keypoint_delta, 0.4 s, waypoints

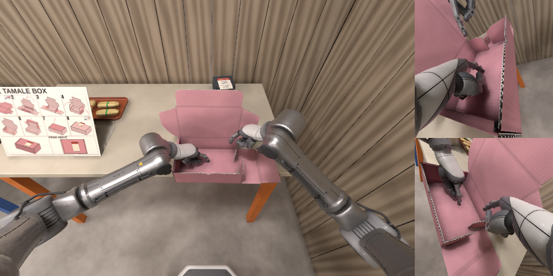R 146 565 429, 1 100 -2, -60 2 80, 0, tips 27 85 102, 31 120 131, 5 43 70, -11 40 63. L -64 674 429, 8 100 4, -87 9 -49, 0, tips 27 -85 102, 31 -119 131, 5 -44 71, -11 -41 63. Base. Head 0 49. Camera 1458, 0 75 66, 100 0 0

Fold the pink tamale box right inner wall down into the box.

R601503481489501515477497502t500500500i499500500m500500499r500500500 L501507500492501497492502497t500500500i498519506m500500499r500500500 B500500500
